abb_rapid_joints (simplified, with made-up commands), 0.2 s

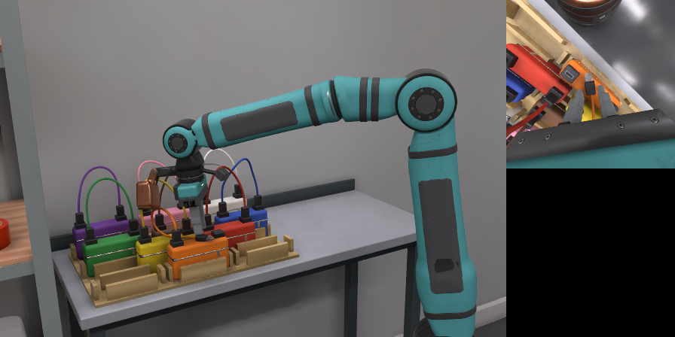R joints -30 2 102 -1 81 -7, 576 289 130, -9 -7 -99, -60 80 0, 27. Base. Camera -441 1145 645, 67 -69 -27, -72 -69 -3
MoveAbsJ [-29.6,2.5,102.4,-0.8,81.2,-7.0], v10, fine, tool0;
g_MoveTo 26.7;
Set_base [0.0,0.0,0.0];

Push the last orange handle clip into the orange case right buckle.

MoveAbsJ [-29.7,3.2,103.4,-1.1,81.1,-7.9], v80, fine, tool0;
Set_base [-0.2,-0.1,0.0];
